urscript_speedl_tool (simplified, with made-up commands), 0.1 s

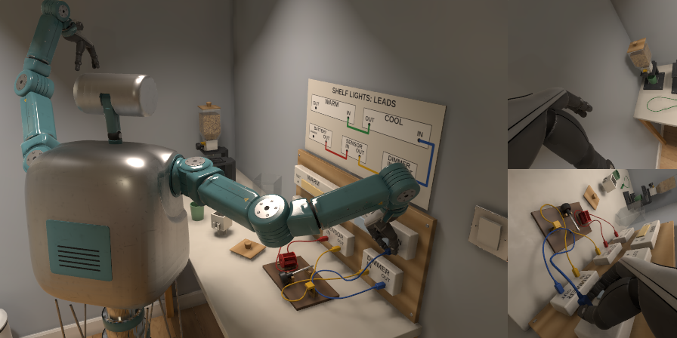R 341 504 812, 45 89 -5, -41 25 88, 2, tips 17 35 124, 17 58 125, 7 45 63. L -642 121 1494, 0 100 0, -21 0 -98, 96, tips 15 12 123, 21 -106 124, 4 -106 125. Base. Camera 706, 0 34 94, 100 0 0

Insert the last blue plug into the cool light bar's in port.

right: speedl(in_tool([-0.041, -0.001, 0.014, -0.15, 0.05, -0.37]), a=5)
right: rq_move(254)
right: set_thumb([0.010, 0.056, -0.045])
right: set_index([0.018, -0.049, -0.049])
right: set_middle([0.000, 0.000, 0.000])
left: speedl(in_tool([0.000, 0.000, 0.000, 0.00, 0.00, 0.00]), a=5)
left: rq_move(0)
left: set_thumb([0.000, 0.000, 0.000])
left: set_index([0.000, 0.000, 0.000])
left: set_middle([0.000, 0.000, 0.000])
set_base([0.000, 0.000, 0.00])
